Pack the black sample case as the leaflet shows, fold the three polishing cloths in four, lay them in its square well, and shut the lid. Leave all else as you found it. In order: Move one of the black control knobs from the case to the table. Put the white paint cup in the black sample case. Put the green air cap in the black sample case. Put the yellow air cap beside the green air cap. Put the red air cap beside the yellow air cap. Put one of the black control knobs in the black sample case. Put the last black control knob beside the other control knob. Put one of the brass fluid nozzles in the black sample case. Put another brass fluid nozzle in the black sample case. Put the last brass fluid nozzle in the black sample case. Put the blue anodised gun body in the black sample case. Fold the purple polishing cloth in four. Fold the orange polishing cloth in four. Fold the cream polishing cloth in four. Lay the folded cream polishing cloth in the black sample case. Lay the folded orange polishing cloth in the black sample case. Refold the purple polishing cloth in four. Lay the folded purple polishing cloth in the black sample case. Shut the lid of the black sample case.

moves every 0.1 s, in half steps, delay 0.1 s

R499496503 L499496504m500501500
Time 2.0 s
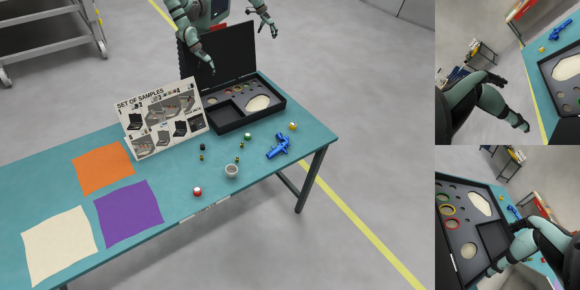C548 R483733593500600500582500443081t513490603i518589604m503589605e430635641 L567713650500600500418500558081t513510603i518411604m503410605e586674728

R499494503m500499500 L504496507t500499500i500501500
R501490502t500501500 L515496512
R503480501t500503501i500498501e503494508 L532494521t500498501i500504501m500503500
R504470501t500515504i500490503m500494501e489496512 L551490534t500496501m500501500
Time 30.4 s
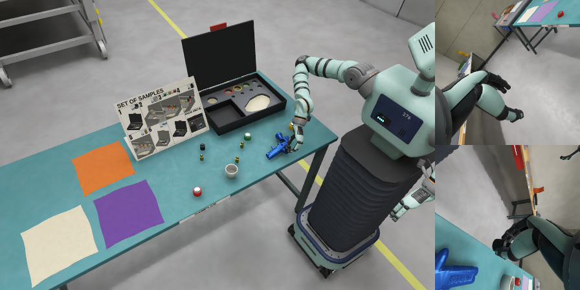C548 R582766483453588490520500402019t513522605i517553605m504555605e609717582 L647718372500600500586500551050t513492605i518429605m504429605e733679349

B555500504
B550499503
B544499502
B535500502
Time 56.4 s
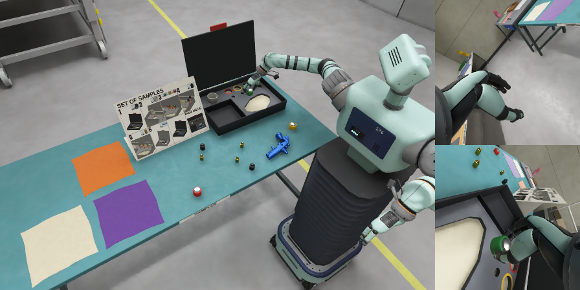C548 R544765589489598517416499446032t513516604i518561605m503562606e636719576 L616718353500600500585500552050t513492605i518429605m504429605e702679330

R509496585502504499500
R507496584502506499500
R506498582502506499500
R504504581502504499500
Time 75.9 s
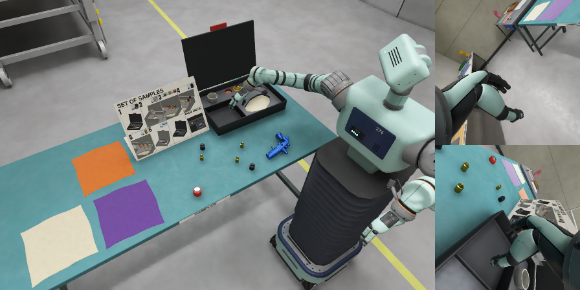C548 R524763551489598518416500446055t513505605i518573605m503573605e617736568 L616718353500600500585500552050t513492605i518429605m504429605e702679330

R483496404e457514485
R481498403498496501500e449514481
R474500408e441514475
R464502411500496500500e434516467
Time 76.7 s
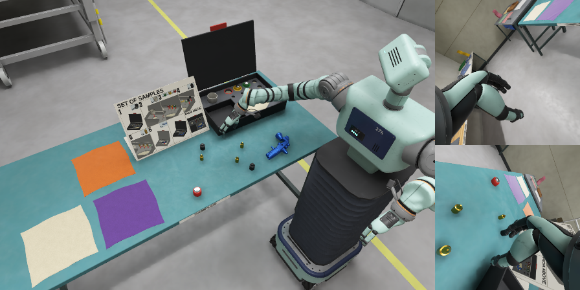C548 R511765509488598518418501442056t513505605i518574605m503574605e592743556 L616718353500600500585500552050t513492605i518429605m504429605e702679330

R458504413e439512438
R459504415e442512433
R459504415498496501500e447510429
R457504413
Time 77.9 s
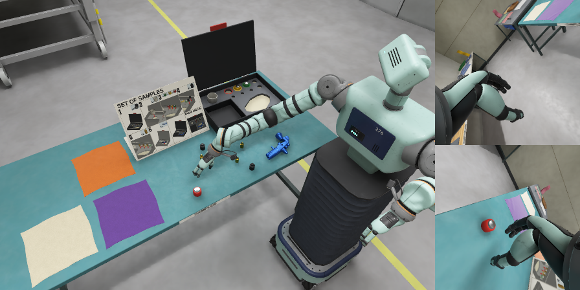C548 R482771450487598517422501437056t513505605i518574605m503574605e559741507 L616718352500600500585500552050t513492605i518429605m504429605e702679330

R475536451
R486524471
R496512489
R502502499
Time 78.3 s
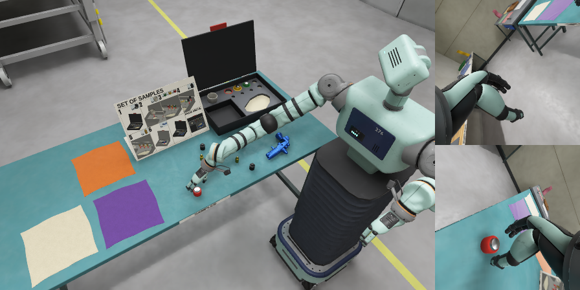C548 R476778439487598517422501437056t513505605i518574605m503574605e555736493 L616718352500600500585500552050t513492605i518429605m504429605e702679330

hold
hold
hold
hold
R501498504
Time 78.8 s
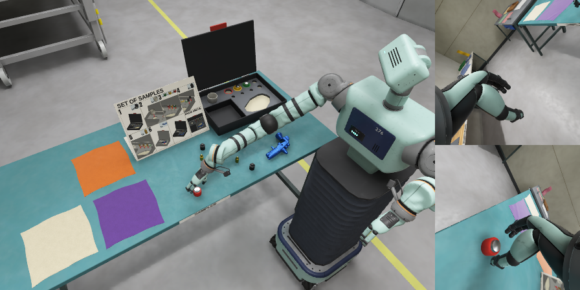C548 R476780438487598517422500437056t513505605i518574605m503574605e556736493 L616718352500600500585500552050t513492605i518429605m504429605e702679330

hold
R503498503
hold
hold
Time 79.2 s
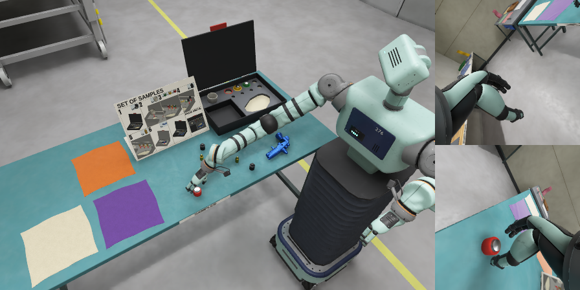C548 R476780438487598517422500437056t513505605i518574605m503574605e556736493 L616718352500600500585500552050t513492605i518429605m504429605e702679330

hold
R501502502
R503510501t500501500i500498500m500498500
R505522503t500504500
R505532503t500501500
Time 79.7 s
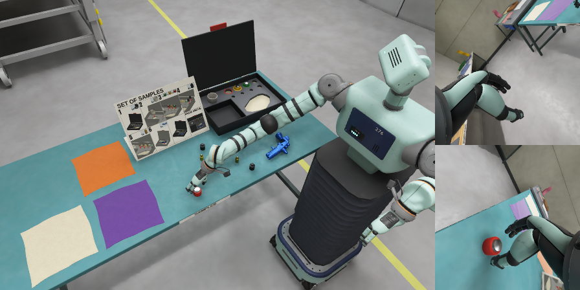C548 R476781438487598516422500437055t513505605i518573605m503573605e556736493 L616718352500600500585500552050t513492605i518429605m504429605e702679330

R503524503497498499500t500503500i500498500m500499500
R501514504t500499500i500499500
R501504502500500500500
R503498501t500499500i500501500
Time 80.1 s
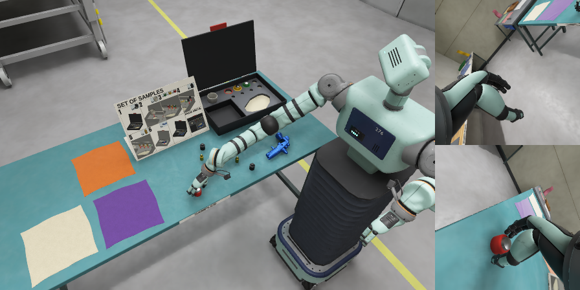C548 R476787438487598516423500436051t513508605i518571605m503572605e557737492 L616718352500600500585500552050t513492605i518429605m504429605e702679330

hold
hold
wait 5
Rt500504500i500496500m500495500
hold
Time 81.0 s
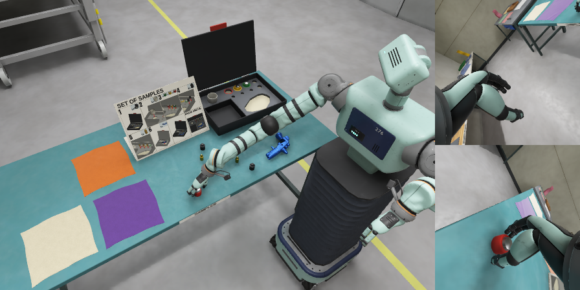C548 R476787438487598516423500437052t513507605i518572605m503572606e557737492 L616718352500600500585500552050t513492605i518429605m504429605e702679330

Rt500504500i500495500m500495500
Rt500504500i500495500m500494500
Rt500504500i500495500
Rt500504500i500495500m500494500
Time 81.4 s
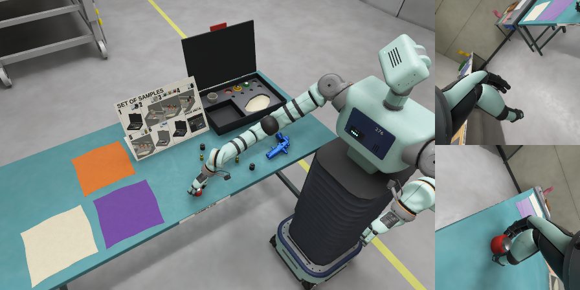C548 R476787438487598516423500437040t513512605i518565606m503564606e557737492 L616718352500600500585500552050t513492605i518429605m504429605e702679330

Rt500504500i500495500m500494500
Rt500501500i500494500m500499500
Ri500499500m500499500
Rt500507499i500497499m500497499
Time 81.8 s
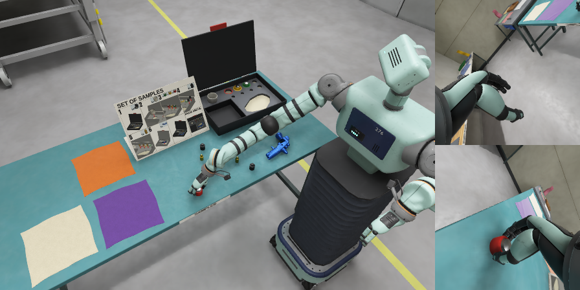C548 R476787438487598516423500437035t513513605i518561606m503561606e557737492 L616718352500600500585500552050t513492605i518429605m504429605e702679330

Rt500512498i500495498m500495498
hold
Ri500494499m500495499
R503488503
R504474507
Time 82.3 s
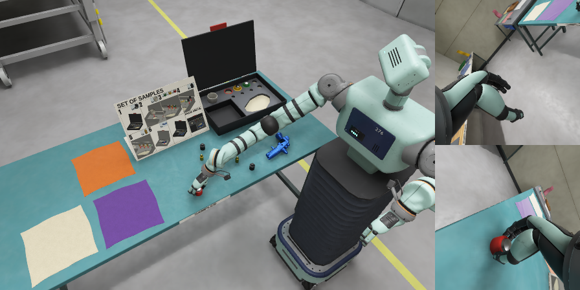C548 R476787438487598516423500437033t513515605i518560605m503560605e557737492 L616718352500600500585500552050t513492605i518429605m504429605e702679330

R509452514
R514426523
R523424537t501512498i499493499m500494498
R530438553500502500500t501514498i499492499
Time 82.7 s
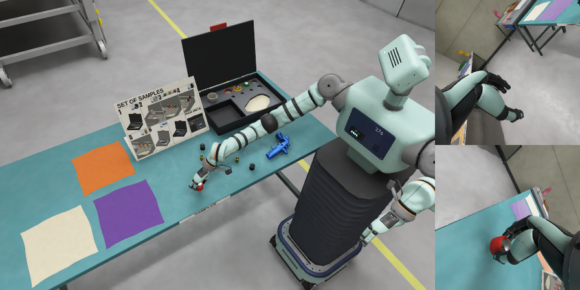C548 R478778441487598516423500437033t513514605i518560605m503560606e557738497 L616718352500600500585500552050t513492605i518429605m504429605e702679330

R536460570t501515497i499491498
R540478582499504498500m501494498
R543488587
R544490589502504499500
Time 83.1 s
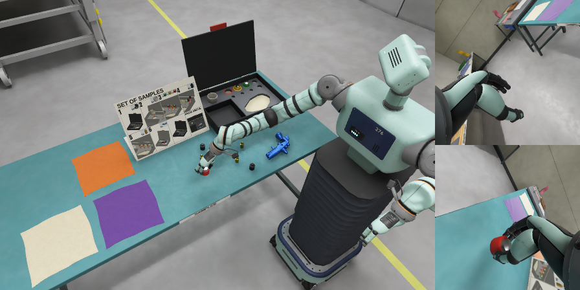C548 R485768455487598516421499438032t513515605i517560605m503560606e561743512 L616718352500600500585500552050t513492605i518429605m504429605e702679330

R545490591502504499500
R547490590
R547490590499504498500
R544490589499506498500
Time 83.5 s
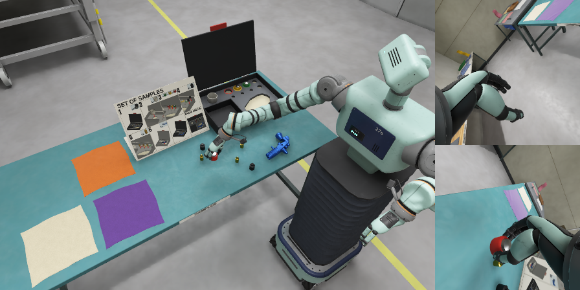C548 R494767473487598516420499440032t513515605i517560605m503560606e570746530 L616718353500600500585500552050t513492605i518429605m504429605e702679330

R544492589
R546492588502504499500
R546490588e559490563
R544490589501504497500e561488558
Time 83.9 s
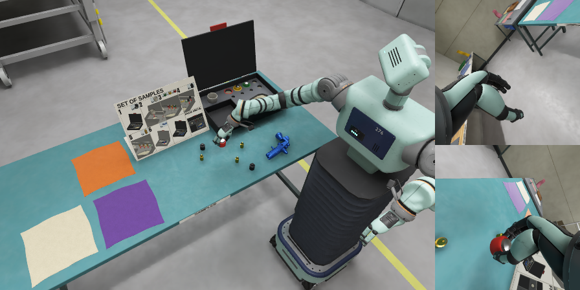C548 R505765495487598516418499442032t513515605i517560605m503560606e582745546 L616718353500600500585500552050t513492605i518429605m504429605e702679330

R545490591501504497500e564486555
R547490590500504500500
R546490588500504500500
R544490589502504499500
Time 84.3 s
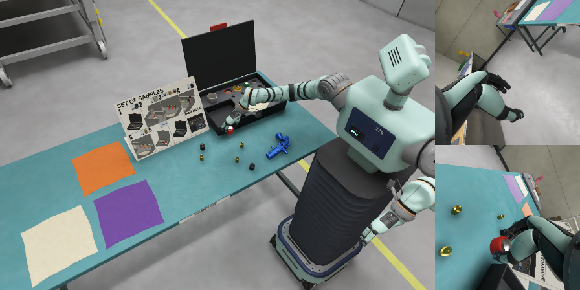C548 R514763514488598517417499444032t513515605i517560605m503560606e597742558 L616718353500600500585500552050t513492605i518429605m504429605e702679330

R538490591502504499500e565484531
R526494592500504500500e556488522
R515498596e542486518
R505500597502504499500e528486514
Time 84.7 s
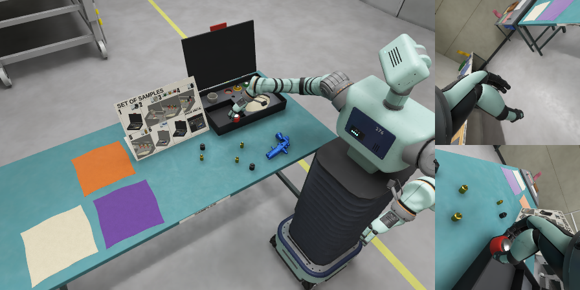C548 R522762534488598517415499447032t513515605i517559605m503560606e611739566 L616718353500600500585500552050t513492605i518429605m504429605e702679330

R499500597e516488510
R496502596
R496502596500502500500
R497500598500504500500
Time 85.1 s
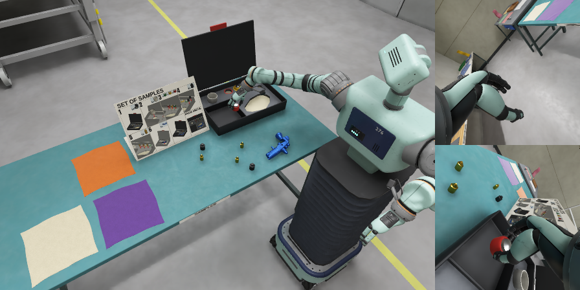C548 R522763556489598517415500448032t513515605i517559605m503560606e616736568 L616718353500600500585500552050t513492605i518429605m504429605e702679330

R497500598
R496500596e484492503
R496500596503502501500
R496502596503504501500
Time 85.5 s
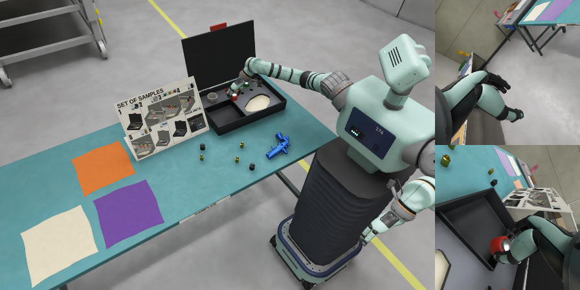C548 R521764578489598516414499449032t513515605i517559605m503560606e614733570 L616718353500600500585500552050t513492605i518429605m504429605e702679330

R496502596
R495504594502504499500
R490518585
R480540572t499515497i500492498
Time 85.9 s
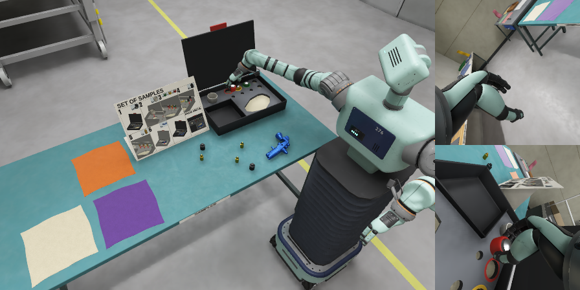C548 R520765597489598517413499451032t513515605i517559605m503560606e605729571 L616718353500600500585500552050t513492605i518429605m504429605e702679330

R478546554
R483534531
R492516513
R499502504
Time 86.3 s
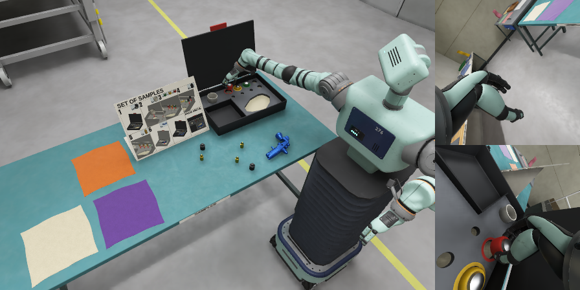C548 R515775612490598516413499451032t512515604i518559605m503560606e589723568 L615718353500600500585500552050t513492605i518429605m504429605e702679330

Rt501512498i500494499
R502496499t501510498i500495499m500495498
R502498499502500499500
Rm500495499
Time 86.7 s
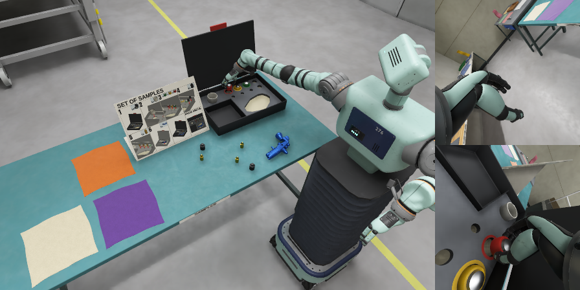C548 R515775613490598517413500451033t512515604i518559605m503560605e588723567 L616718353500600500585500552050t513492605i518429605m504429605e702679330

hold
hold
R501494497
R503494495
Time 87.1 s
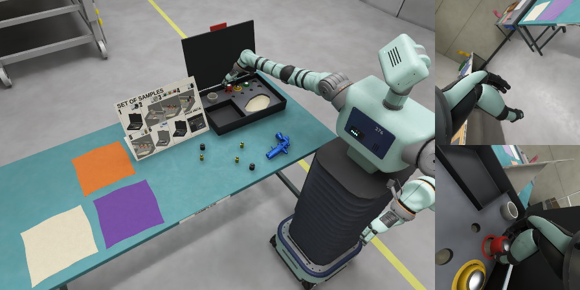C548 R515776613490598518413500451033t512515604i518559605m503560606e588723567 L616718353500600500585500552050t513492605i518429605m504429605e702679330

hold
hold
hold
R501496497
R501500497
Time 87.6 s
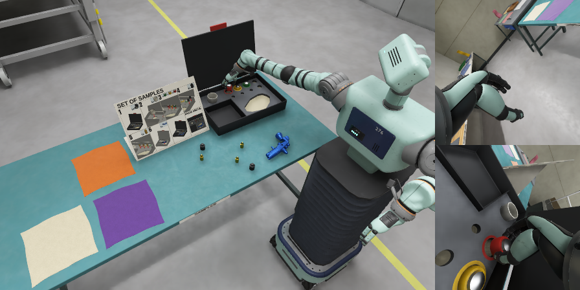C548 R515776612490598518413500451033t512515604i518559605m503560606e589723567 L616718353500600500585500552050t513492605i518429605m504429605e702679330

R501506497
R499506498
R501506497
R501506497t502511499
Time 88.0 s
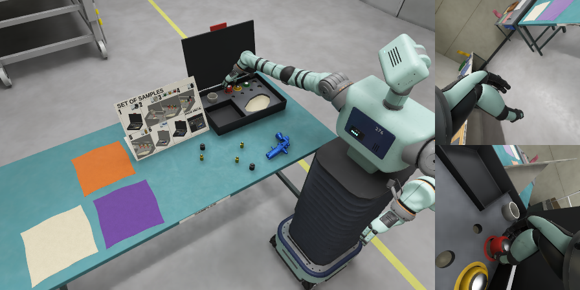C548 R515777612490598518413500451033t512515604i518559605m503560606e588724567 L616718353500600500585500552050t513492605i518429605m504429605e702679330

R502506499
R502506499
R502506499
R502506499
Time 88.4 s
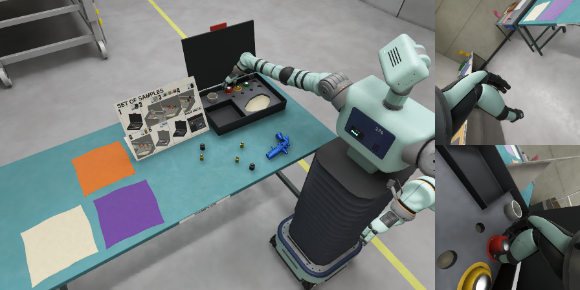C548 R515780612490598518413500451033t514515605i518560605m503560606e587724566 L616718353500600500585500552050t513492605i518429605m504429605e702679330

R501504497
Rt501513498i499494499m501494498
Rt500511498i499495499
Rm501495498
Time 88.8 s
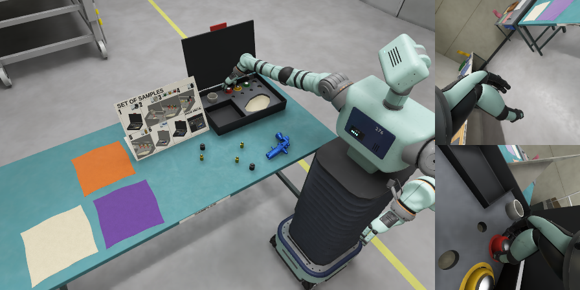C548 R514781612490598518413500451032t514515605i518559605m503560606e586724566 L616718353500600500585500552050t513492605i518429605m504429605e702679330

R504496499
hold
hold
Rt500505499i500497499m500497499
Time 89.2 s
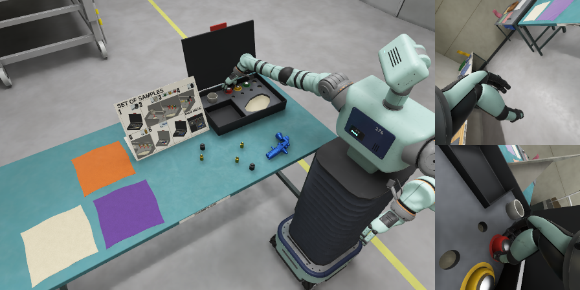C548 R515781612490598518413500451032t513515605i518559605m504560605e586724566 L616718353500600500585500552050t513492605i518429605m504429605e702679330

Rt501500500i500499500m500499500
Rt500499500i500501500m500501500
Rt500499500i500502500m500502500
Rt500498500i500503500m500503500
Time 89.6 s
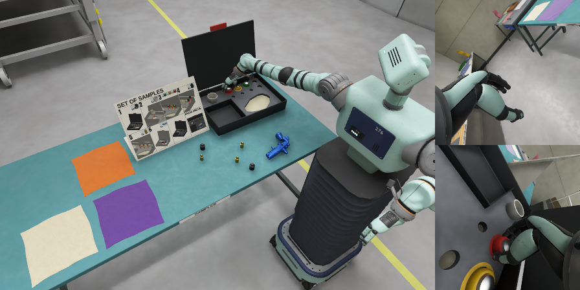C548 R515781612490598518413500451035t514513605i518560605m504561606e586724566 L616718353500600500585500552050t513492605i518429605m504429605e702679330

Rt500498500i500503500m500503500
Rt499497500i500506500m500506500
Rt499498500i500506500
Rt499499500i500504500
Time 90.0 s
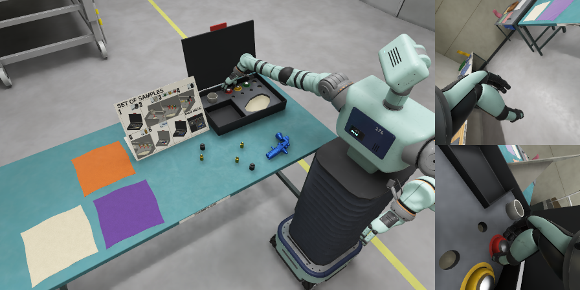C548 R515781612490598518413500451041t514511605i518564605m504565606e586724566 L616718353500600500585500552050t513492605i518429605m504429605e702679330

hold
Rt500501500
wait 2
R503482497t500499500i500501500
R505466490i500502500m500501500
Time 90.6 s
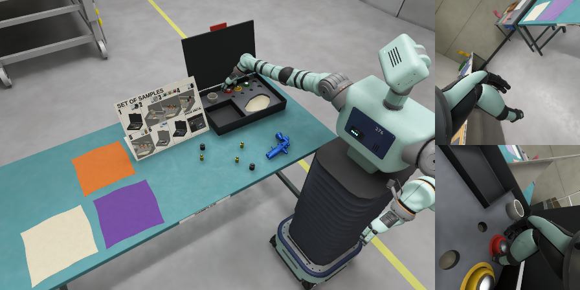C548 R515781612490598518413500451045t513511605i518568605m503568606e586724566 L616718353500600500585500552050t513492605i518429605m504429605e702679330

R510448473501502502500
R517434454501504502500t500499500
R522438434501504502500
R523448417501506502500
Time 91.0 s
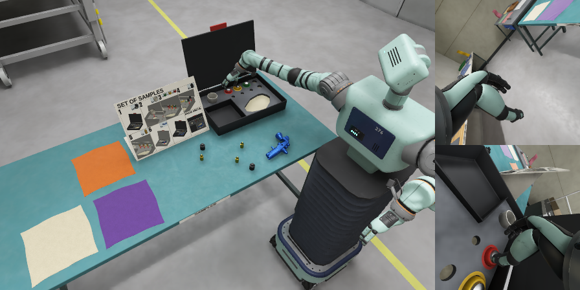C548 R516771606490598519412500453047t513510605i518569605m503569605e599728569 L616718353500600500585500552050t513492605i518429605m504429605e702679330

R516462408501506502500e560516503
R507476405501506502500e540518495
R500488403501508502500e525516494
R493498401503508501500e512516492
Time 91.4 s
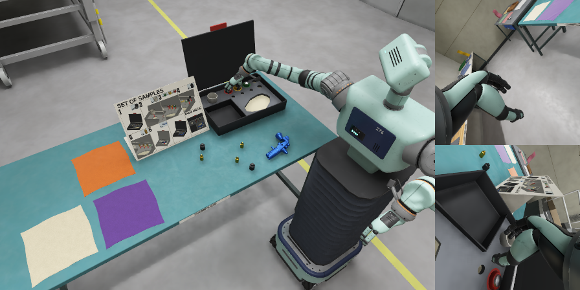C548 R520762585489597523409500459047t513509605i518569605m503569605e613732571 L616718353500600500585500552050t513492605i518429605m504429605e702679330

R490500400503506501500e501518489
R492498399503506501500e494520487
R493498401503508501500e485518486
R493498401503508501500t500501500i500499500e477520482
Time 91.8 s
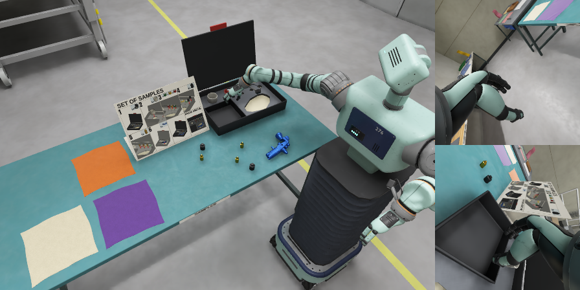C548 R518763562490596526407500464047t513509605i518570605m503569605e614736568 L616718353500600500585500552050t513492605i518429605m504429605e702679330

R491498402503508501500
R487500403503508501500m500499500
R472502410503508501500
R458506417503508501500
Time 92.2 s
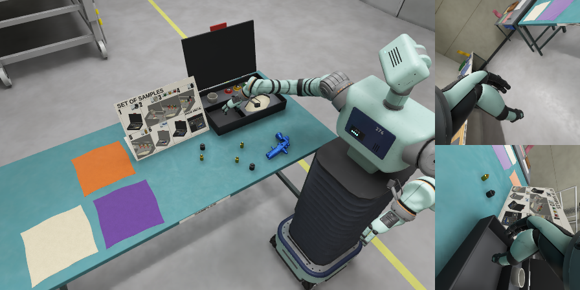C548 R515763541491595530404500471046t513510605i518569605m503569605e607740564 L616718353500600500585500552050t513492605i518429605m504429605e702679330

R445508423504508501500e424524447
R439508425504508501500
R438508426503510503500
R438508428503510503500
